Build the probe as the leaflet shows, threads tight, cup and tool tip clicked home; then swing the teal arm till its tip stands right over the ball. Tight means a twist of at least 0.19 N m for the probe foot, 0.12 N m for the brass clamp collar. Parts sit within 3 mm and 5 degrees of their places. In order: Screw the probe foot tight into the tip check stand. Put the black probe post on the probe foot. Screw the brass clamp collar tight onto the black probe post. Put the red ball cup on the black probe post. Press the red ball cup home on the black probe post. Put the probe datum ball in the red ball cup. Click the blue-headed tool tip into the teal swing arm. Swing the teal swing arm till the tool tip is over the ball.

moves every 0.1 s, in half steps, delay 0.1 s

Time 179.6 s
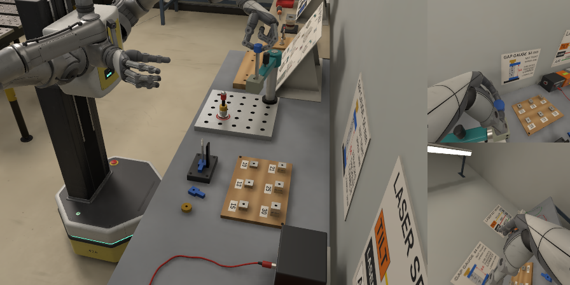C536 R467606482599503490490492401104t509490633i525612635m507613635r489613631e357605458 L535612523485585449404500530011t516470621i521435623m507452568r489454560e482578639

hold
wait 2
L498502502
L498504504
L498508504
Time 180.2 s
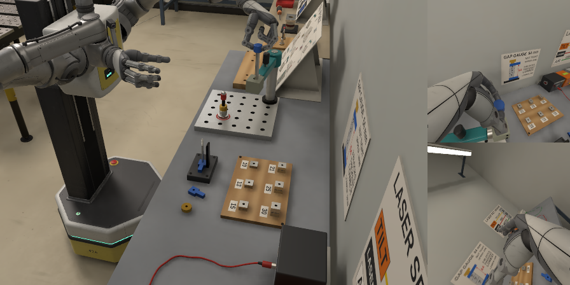C536 R467606482599503490490492401104t509490633i525612635m507613635r489613631e357605458 L535612523485585449404501530011t516470621i521435623m507452568r489454560e482577639

L498512502
L498514502
L500498502500500500500
hold
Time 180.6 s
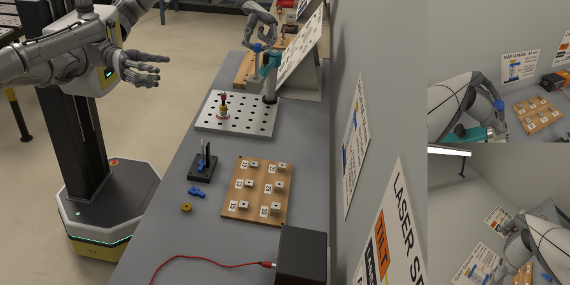C536 R467606482599503490490492401104t509490633i525612635m507613635r489613631e357605458 L534612523485584448404501530011t516470621i521435623m507452568r489454560e482577640

hold
hold
hold
Lt505477493i502520489
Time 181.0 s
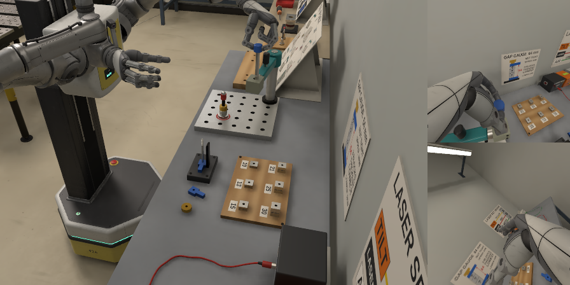C536 R467606482599503490490492401104t509490633i525612635m507613635r489613631e357605458 L535612523485584449404501530011t516470621i521435623m507452568r489454560e482578640

hold
L498494502
L498488502t506477492
L498482504t506477492
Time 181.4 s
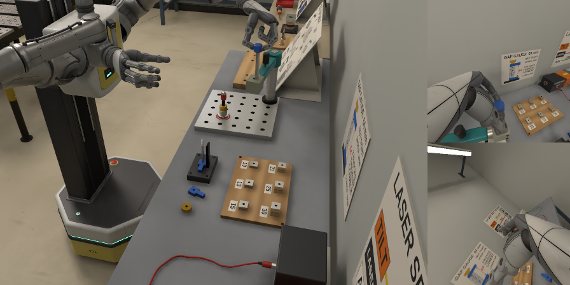C536 R467606482599503490490492401104t509490633i525612635m507613635r489613631e357605458 L535612523485584449404501530011t516470622i519435623m507452568r489454560e482578640

L496480504t506477492
L496484504t506477492
Lt506477492
Lt506477492
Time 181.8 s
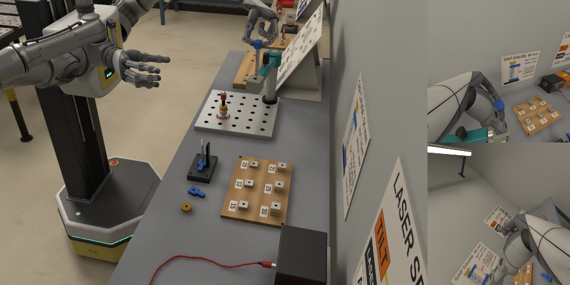C536 R467606482599503490490492401104t509490633i525612635m507613635r489613631e357605458 L535609523485584449404501530011t516470622i519435623m507452568r489454560e482577640

Lt506477492
L498498504t506477492
Lt506477492
Lt506477492
Lt506477492
Lt506477492
Lt506477492
Lt506477492
L496500502t506477492
L496504500502500502500t506477492
L496508498504500502500t506477492
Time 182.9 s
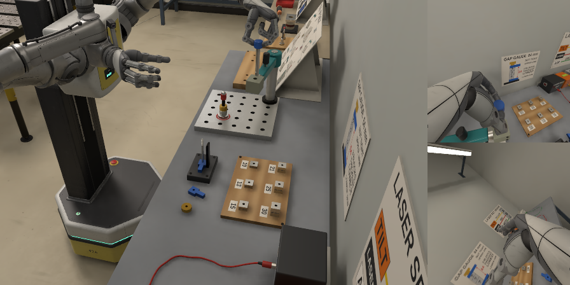C536 R467606482599503490490492401104t509490633i525612635m507613635r489613631e357605458 L535609523485584449404501530011t516470622i519435623m507452568r489454560e482577640

L496508498504500502500t506477492
L496508502t506477492
L496508504t506477492
L498508504t506477492
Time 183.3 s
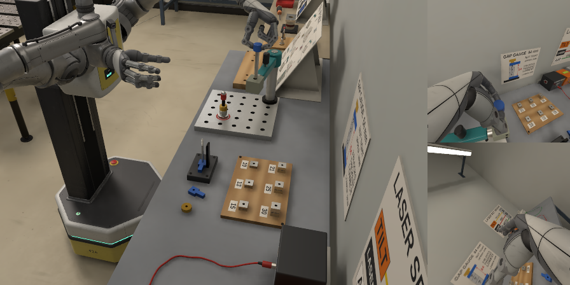C536 R467606482599503490490492401104t509490633i525612635m507613635r489613631e357605458 L534611522484586451404499530011t516470622i519435623m507452568r489454560e482578638

L498508502t506477492
L498512502t506477492
L498508502t506477492
Lt506477492
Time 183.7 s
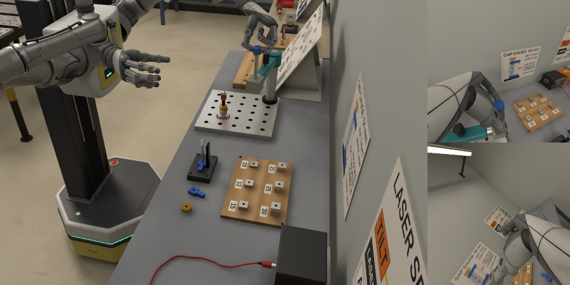C536 R467606482599503490490492401104t509490633i525612635m507613635r489613631e357605458 L534614523484586451404499530011t516470622i519435623m507452568r489454560e482578638

Lt506477492
Lt506477492
Lt506477492
L498504502t506477492
L498514504t507477492
L498526504t507477492e504506498
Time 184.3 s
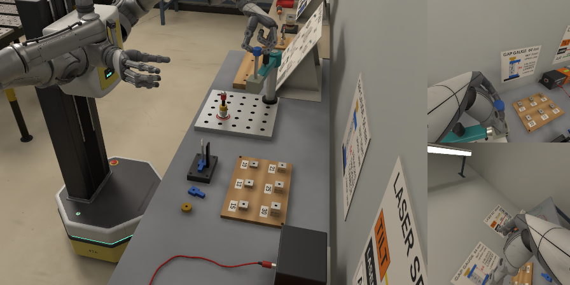C536 R467606482599503490490492401104t509490633i525612635m507613635r489613631e357605458 L534615523484586451404499530011t516470622i519435623m507452568r489454560e483579638

L500536504t507477492
L498540504t507477492
L500542504t507477492
L500546504t507477492
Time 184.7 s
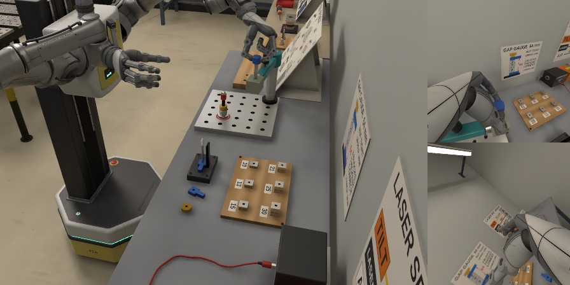C536 R467606482599503490490492401104t509490633i525612635m507613635r489613631e357605458 L534622523484586451404499530011t516470621i519435623m507452568r489454560e484580639

L500550504t507477493
L500554502500500500500t507477493
L502546502t507477493e508514497
L500536502t507477493e504510496
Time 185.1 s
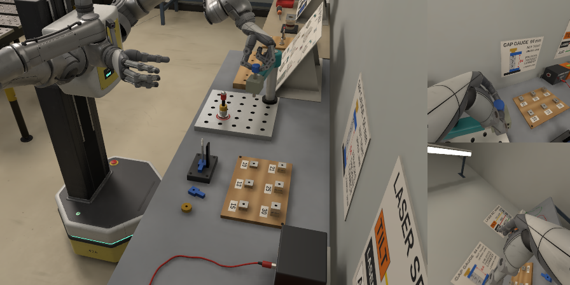C536 R467606482599503490490492401104t509490633i525612635m507613635r489613631e357605458 L534629523484585451405499530011t516470621i519435623m507452568r489454560e486583640

L500528504t507477493
L500524504t507477493
L502522502t507477492
L500520504t507477493
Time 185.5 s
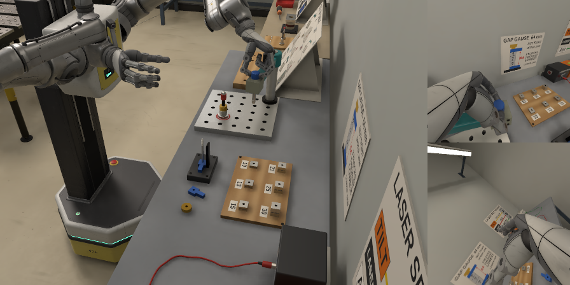C536 R467606482599503490490492401104t509490633i525612635m507613635r489613631e357605458 L534635523484585450405499530011t516470621i519435623m507452568r489454560e486584640

Lt502478493
L502514502t502478494
L502502504t502478494i503521489
L500498504t502478494
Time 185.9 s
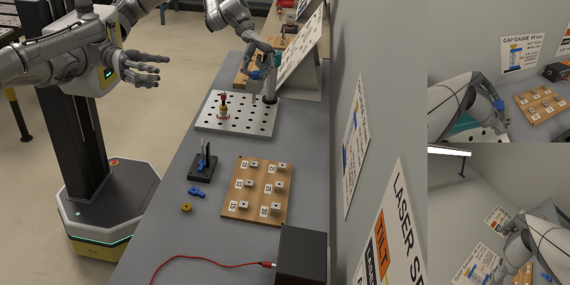C536 R467606482599503490490492401104t509490633i525612635m507613635r489613631e357604458 L534635523484585450405500530011t516470621i519435623m507452568r489454560e487585640

Lt502478493
Lt502477493
Lt502477493
L498498502t502478493
Lt502478492
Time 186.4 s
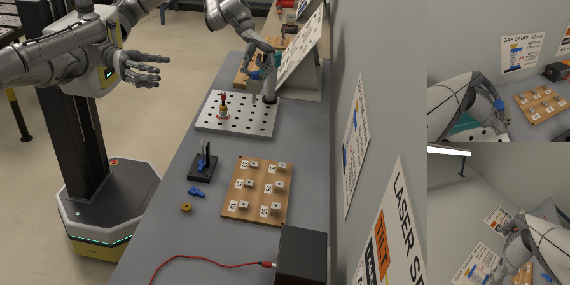C536 R467606482599503490490492401104t509490633i525612635m507613635r489613631e357605458 L534634523484585451404499529011t516470622i521435623m507452568r489454560e486584640

Lt502478492
Lt502478492
Lt502478493
Lt502478493
Lt502478493
Lt502478492
Lt502478492
Lt502485496i501514494
L500500502500496500500t500496500i500504499
L500500502498494500500t500501500i500499500
hold
L501498506t500501500
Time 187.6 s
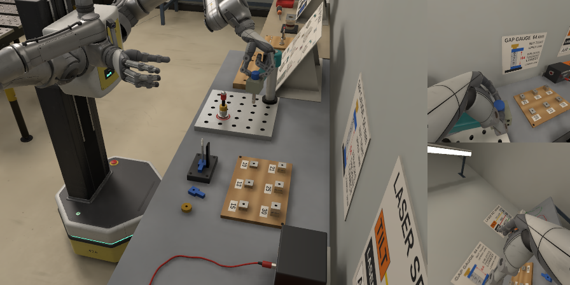C536 R467606482599503490490492401104t509490633i525612635m507613635r489613631e357605458 L534634523485585450404499527013t516472622i520434624m507452568r489454560e486584640

L503486512i500499500
L504472520t500503500i500496500
L507458530t499507500i498490500m500501505r500502504
L508452541500496500500t498510502i497487500m500501506r500501506
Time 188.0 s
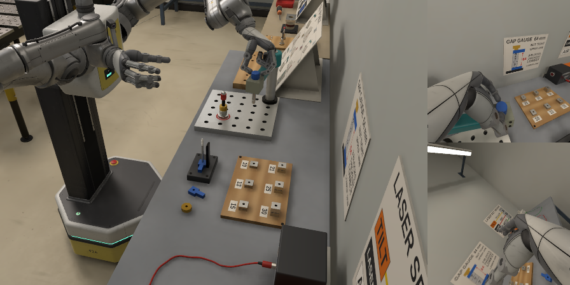C536 R467606482599503490490492401104t509490633i525612635m507613635r489613631e357605458 L535632525485585450404499527016t516474622i520432623m507452568r489454560e486583642

L514452561498484500500t498509504i497487502m500500506r500501506e487468539
L519456577498474500500t499504502i498492502m500500507r500501506
L519460583496468498500t500502501r500501505
L519470583496466498500t500500499m500500504r500501504
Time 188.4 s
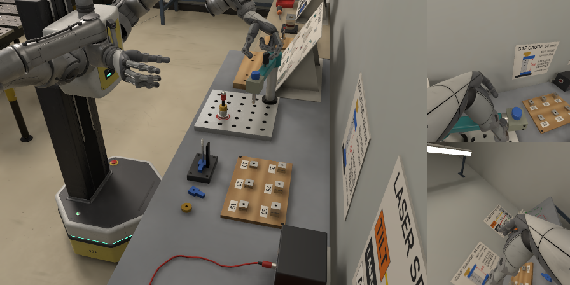C536 R467606482599503490490492401104t509490633i525612635m507613635r489613631e357605458 L539622536491584447401499516033t514484625i517416625m507452576r489456567e484577651

L519484577496470500500t500499499e488480543
L518502565498476502500
L510516541500484500500m500500501
L504524520500490500500
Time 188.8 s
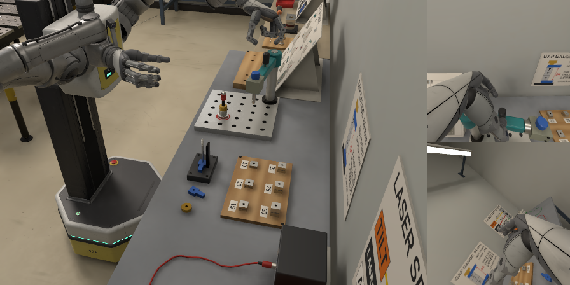C536 R467606482599503490490492401104t509490633i525612635m507613635r489613631e356605458 L544619552503583444400500494033t514483624i517416625m507453579r489457571e481572662

hold
L498504504
hold
hold
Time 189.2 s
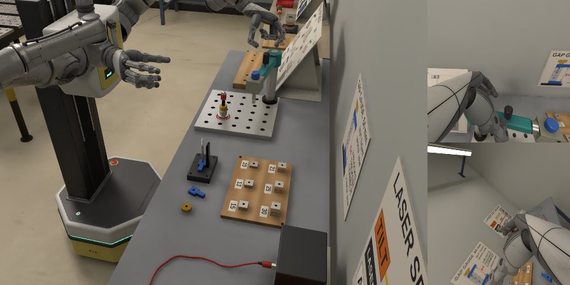C536 R467606482599503490490492401104t509490633i525612635m507613635r489613631e356605458 L544622554505583444401500490033t514483624i517415625m507453580r489457571e481573663

L498504498t501498498i500502498
L499510492t501496498i500505498
L499518486
L501522484502500500500t500497500i500504500
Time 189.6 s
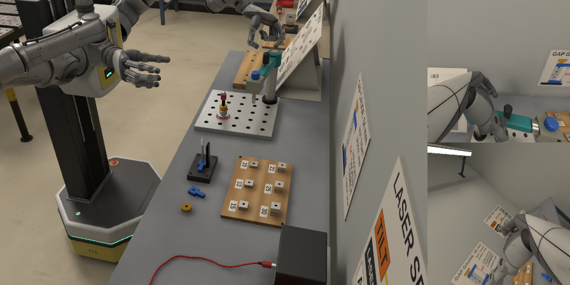C536 R467606482599503490490492401104t509490633i525612635m507613635r489613631e357605458 L544623553505583444400500490029t514481622i517418624m507453580r489457571e482574662

L501524484t500498500i500505500
L499524484t500498500i500505500
L497520488i500505500e506510479
L497514492t501496500i501505500e503506484
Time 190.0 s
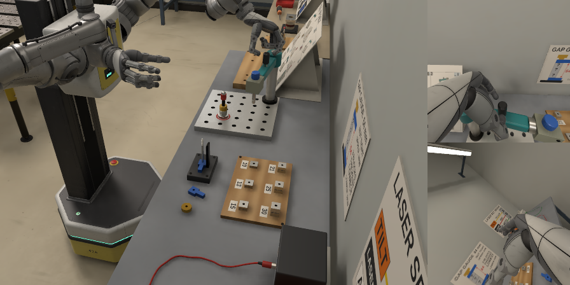C536 R467606482599503490490492401104t509490633i525612635m507613635r489613631e357605458 L545629549505583445400500490023t515478622i517424624m507453580r489457571e484576658

L498506496t501496500i501505500
Lt501495500i501505500
Lt501495500i501505500
Lt501495500i500505500
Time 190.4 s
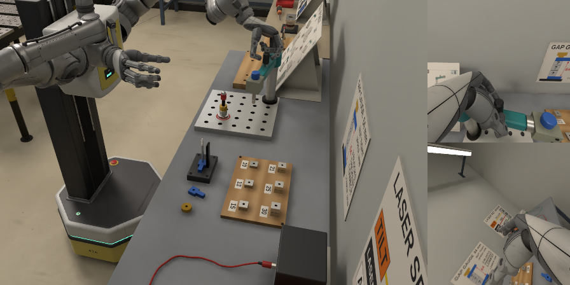C536 R467606482599503490490492401104t509490633i525612635m507613635r489613631e357605458 L545631548505583445400500490016t516473622i518430624m507453580r489457571e484577657

Lt501495500i500505500
Lt501495500i499500500
Lt500496499i501505498
Lt501487496i503514493m500500497r500500497
Lt502479492i505523487
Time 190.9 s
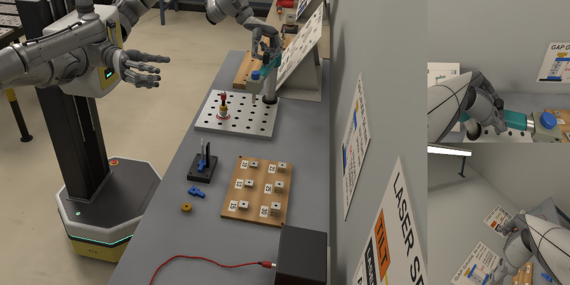C536 R467606482599503490490492401104t509490633i525612635m507613635r489613631e357605458 L545631548505583445400500490008t517468622i519435624m507453579r489457570e484577657

Lt502476491i505523486m500500496r500500497
Lt502475490i505524486m500500497r500500497
Lt502475490m500500497r500500497
Lt502476490m500500497r500499497
Lt502475490m500500497r500499497
